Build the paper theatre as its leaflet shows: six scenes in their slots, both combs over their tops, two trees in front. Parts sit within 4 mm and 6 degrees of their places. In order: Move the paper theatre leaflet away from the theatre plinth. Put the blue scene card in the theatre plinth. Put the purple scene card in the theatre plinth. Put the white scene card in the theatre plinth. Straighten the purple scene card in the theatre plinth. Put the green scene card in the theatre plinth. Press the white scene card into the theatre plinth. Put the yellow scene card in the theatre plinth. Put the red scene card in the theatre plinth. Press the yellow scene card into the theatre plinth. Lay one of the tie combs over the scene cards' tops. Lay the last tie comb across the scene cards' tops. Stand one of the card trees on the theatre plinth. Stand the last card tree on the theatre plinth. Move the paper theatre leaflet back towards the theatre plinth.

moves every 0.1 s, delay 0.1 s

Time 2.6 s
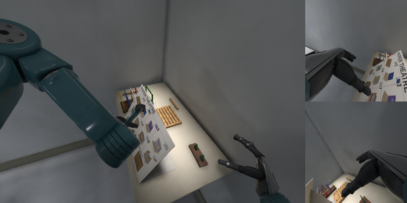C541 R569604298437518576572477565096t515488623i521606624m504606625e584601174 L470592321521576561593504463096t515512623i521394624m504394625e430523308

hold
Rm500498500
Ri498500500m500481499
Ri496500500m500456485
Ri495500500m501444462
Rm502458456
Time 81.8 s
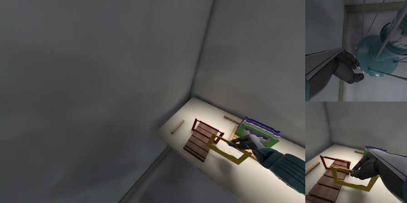C541 R593625315463582543573498568000t515540625i516554626m507544565e624584213 L439707223520575437475442423026t515474624i522433625m504433625e398598201

R552498502
R550496511498502498500
R549494519497503497500
R547493525497503496500
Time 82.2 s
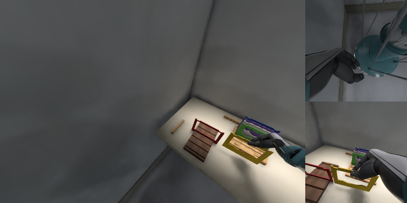C541 R614624317465584541575498567000t515540625i516554626m507544565e631568211 L439707223520575437475442423026t515474624i522433625m504433625e398598201

R545493527497503496500
R543494527497502496500
R538497526498502497500
R523505522499502498500
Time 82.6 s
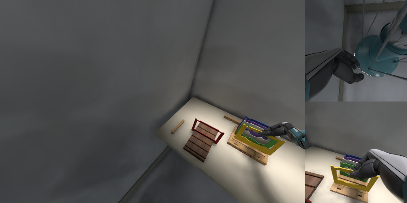C541 R634621328471587539577497564000t515540625i516553626m507544565e631570220 L439707223520575437475442423026t515474625i522433625m504433625e398598201

R509512515
R501510507
hold
hold
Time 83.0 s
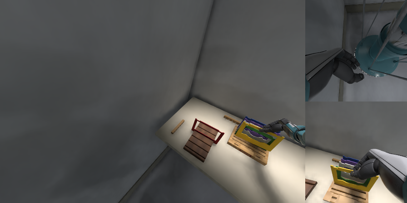C541 R638624334472588539577497563000t515540625i516553626m507544565e628576227 L439707223520575437475442423026t515474625i522433625m504433625e398598201

R500500500
hold
hold
hold
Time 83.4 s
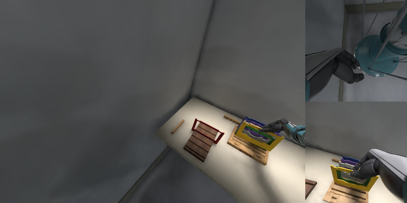C541 R638624334472588539577497563000t515540625i516553626m507544565e628576227 L439707223520575437475442423026t515474624i522433625m504433625e398598201

R500505500500500499500
R500510500500501499500
R499511501
R499509501
R499509501501500501500
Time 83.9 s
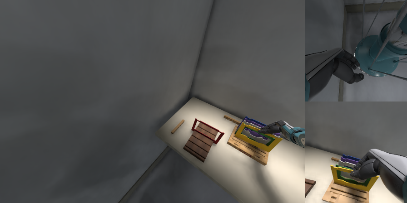C541 R638627334473588539578496562000t515540625i516553626m507544565e627578227 L439707223520575437475442423026t515474625i522433625m504433625e398598201

R499508500502500502500
R501508498503500503500
R504508496504500504500
R505507495504500504500
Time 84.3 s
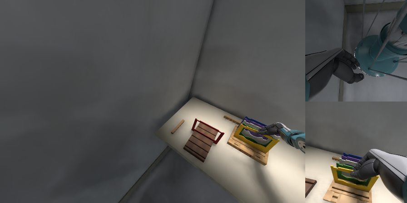C541 R637631334470586542578497562000t515540625i516553626m507544565e626580226 L439707223520575437475442423026t515474625i522433625m504433625e398598201

R505506496503500503500
hold
R501502499
hold
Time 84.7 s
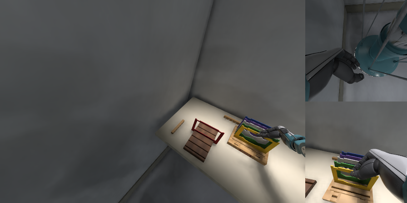C541 R639633333467583545578497562000t515540625i516553626m507544565e626580225 L439707223520575437475442423026t515474625i522433625m504433625e398598201

hold
R500500500t502506498i501494498
Rt500502499i500498499
Rt500499500i500501500
Rt500499500i500501500
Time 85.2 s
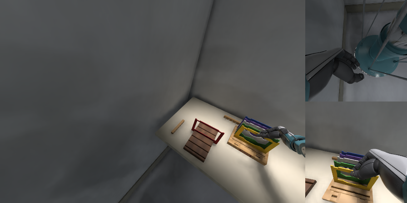C541 R639633333467583545578497562000t515540625i516554626m507544565e626580225 L439707223520575437475442423026t515474624i522433625m504433625e398598201

Rt500498500i500502500
Rt500497500i500502500
Rt500494500i499505500m500500501
Rt500491500i499509500m500501503
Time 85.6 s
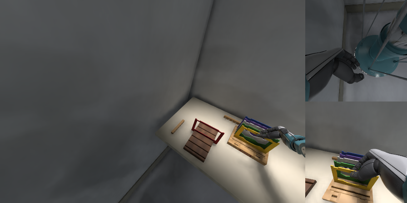C541 R639633333467583545578497562000t515537625i516556626m507544565e626580225 L439707223520575437475442423026t515474625i522433625m504433625e398598201

Ri499508499m500501504
Rm500499507
Ri500502500m500498505
Rm499499504
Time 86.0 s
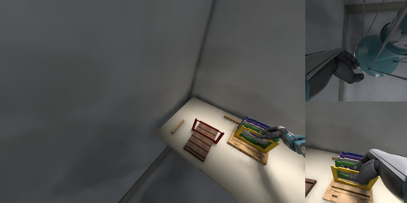C541 R639633333467583545578497562009t515529625i515563625m507544571e626580225 L439707223520575437475442423026t515474625i522433625m504433625e399598201

hold
Ri499502500m500500502
hold
R500500500m500500501
R499499500
R499494499
R499488499
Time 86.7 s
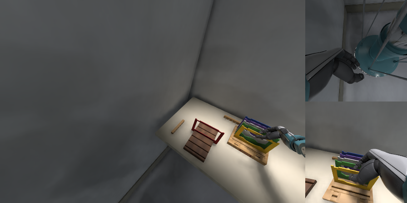C541 R639633332467583545578497562010t515529625i515564625m506543574e626580225 L439707223520575437475442423026t515474625i522433625m504433625e398598201

R496481501e506487499
R490477503i500499500e505488499
R474484506501499501500
R458495509501498501500
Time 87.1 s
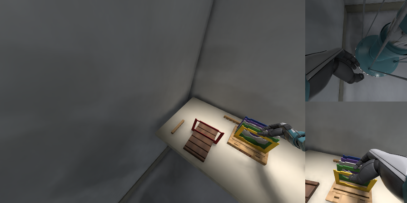C541 R637626333467583545578497562010t515529625i515565625m506544574e628576224 L439707223520575437475442423026t515474625i522433625m504433625e399598202

R451500511501498501500
R450500512501498501500
R450501512500498501500
R450501512500498501500
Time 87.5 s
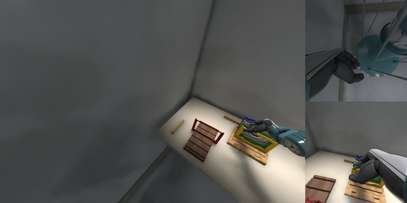C541 R618625337465582545577497564010t515529625i515564625m506544574e624584226 L439707223520575437475442423026t515474625i522433625m504433625e399598202

R450500512501498501500
R449500512501498501500e481519518
R450501512501498501500e480518520
R452502512501498501500e478518520
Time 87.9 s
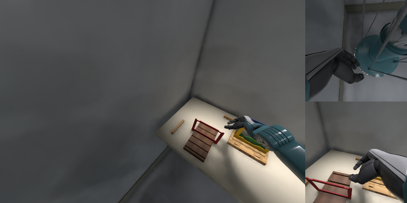C541 R596625342463581545575498566010t515529625i515564625m506544574e616593234 L439707223520575437475442423026t515474624i522433625m504433625e399598202

R462507509
R474510506500499501500
R487508503
hold
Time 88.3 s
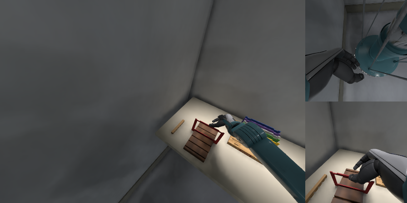C541 R580627346461581545574498568010t515529625i515564625m506544574e608599240 L439707223520575437475442423026t515474625i522433625m504433625e399598201

hold
hold
hold
R501508500t501506500i501495500
R501514500500501500500
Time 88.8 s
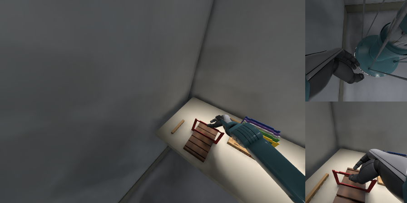C541 R579629346461580545574498568009t515530625i515563625m506544574e607600240 L439707223520575437475442423026t515474625i522433625m504433625e399598201

R500514499t500506500i500495500
R500510499t500506500i500495500
R500505500t499506500i500495500
Rt500506500i501494500
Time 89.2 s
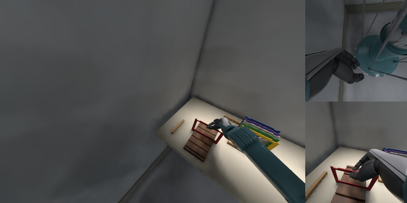C541 R579633346461580545574499567000t515537625i516558626m506544574e605602239 L439707223520575437475442423026t515474624i522433625m504433625e398598201

Rt500506500i501494500
R500500500t500504499i500497499
Rt501507497i501494497m500500498
Rt501508497i501494497m500500497
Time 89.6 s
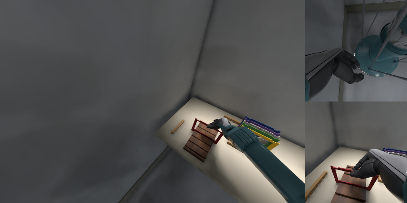C541 R579634346461580545574498567000t515540625i516555626m506544574e605602239 L439707223520575437475442423026t515474625i522433625m504433625e399598201

Rt501509497i501492497m500500497
R500499500m500500497
R500492500i501492498m500500497
R501484500
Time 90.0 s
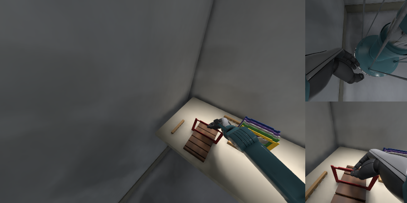C541 R579633346461580545574498567000t515541625i516555626m506544570e606601239 L439707223520575437475442423026t515474625i522433625m504433625e399598201

R508476498m500500497
R518474494500500499500
R531482489499501499500m500500497e524481489
R542492485498501498500e526478482
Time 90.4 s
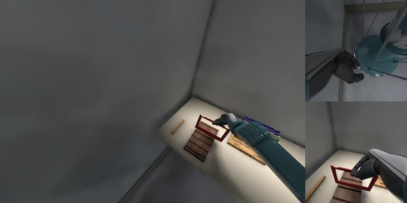C541 R584624345462581545574498567000t515541625i516554626m506544567e609598239 L439707223520575437475442423026t515474624i522433625m504433625e399598201

R548496484498501498500e525477478
R548496484498501498500m500501498e524476478
R548497484498502498500e522475479
R548497484498502498500
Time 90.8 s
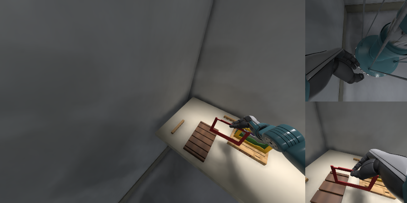C541 R607622337466583543576497565000t515541625i516554626m506545565e622586228 L439707223520575437475442423026t515474624i522433625m504433625e399598201

R548496483498501498500
R548497483498501498500
R546498485499501498500
R542501488499502498500
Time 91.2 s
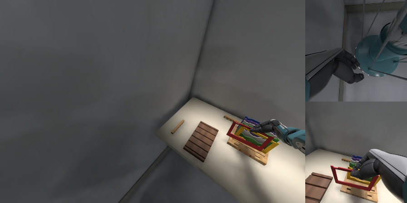C541 R625621331468585542577497564000t515541625i516554626m506545564e628577223 L439707223520575437475442423026t515474625i522433625m504433625e399598202

R527507496
R511513503
R501510504
R499504502
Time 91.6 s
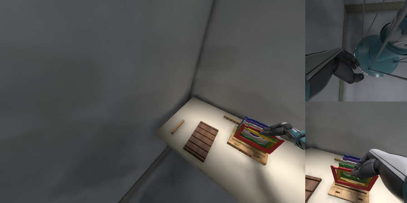C541 R634624329470586542577497563000t515541625i516554626m506545564e629574221 L439707223520575437475442423026t515474625i522433625m504433625e399598201

R500500500
hold
hold
hold
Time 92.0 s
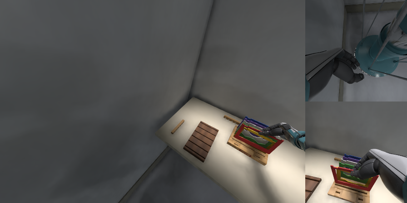C541 R634625330470586542578496563000t515541625i516554626m506545564e629575221 L439707223520575437475442423026t515474624i522433625m504433625e399598201

hold
R500505500499500499500
R499510499499500498500
R499511500
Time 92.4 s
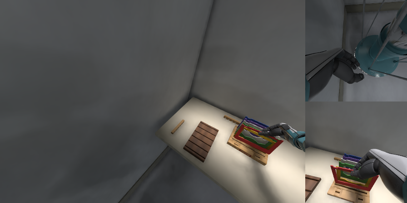C541 R634626330471586541577496563000t515541625i516554626m506545564e629576221 L439707223520575437475442423026t515474624i522433625m504433625e399598202

R499510500
R499508501501500501500
R499508501502500502500
R501508498503500504500
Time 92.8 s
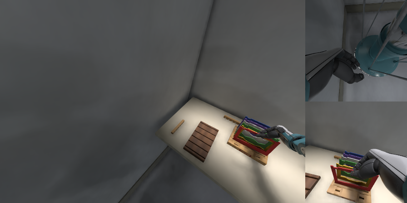C541 R634630330471586542577496563000t515541625i516554626m506545564e627578222 L439707223520575437475442423026t515474625i522433625m504433625e399598202

R504508496504500505500
R505507495504500504500
R504506496503500503500
R502504498
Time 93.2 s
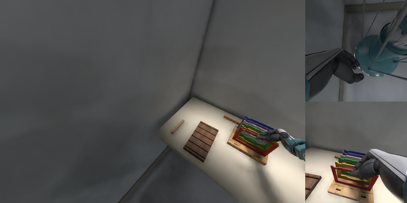C541 R635633328466582546578497563000t515541625i516554626m506545564e627579220 L439707223520575437475442423026t515474624i522433625m504433625e399598202

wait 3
Rt501504499i501496499
Rt500501500i500499500
Rt500499500i500501500
Rt500498500i500502500
Rt500498500i500502500
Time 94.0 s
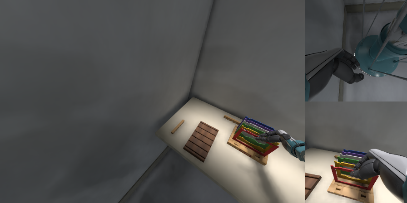C541 R635634328465581547578498563000t515540625i516555626m506545564e627579220 L439707223520575437475442423026t515474625i522433625m504433625e399598202

Rt500497500i499503500
Rt500492499i499507499m500500502
Rt500488499i499511499m500499507
hold
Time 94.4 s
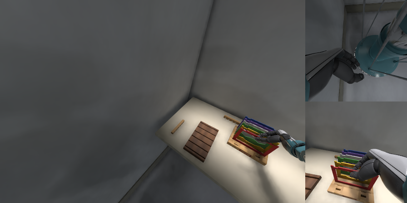C541 R635634328465581546578498563000t515536625i516558626m506545565e627579219 L439707223520575437475442423026t515474624i522433625m504433625e399598202

Rm500501504
R501500500m500500502
Rm500500502
Ri499504501m500500502
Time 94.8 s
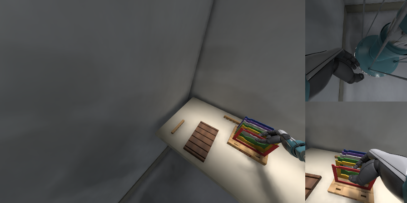C541 R635634328465581547578497563014t515526624i515566625m506544573e627579220 L439707223520575437475442423026t515474625i522433625m504433625e399598202

Rm500500502
hold
R500500500i499505501
R500497499m500500501
R500492499
R498485500e505489498
R494478502500499499500e506486499
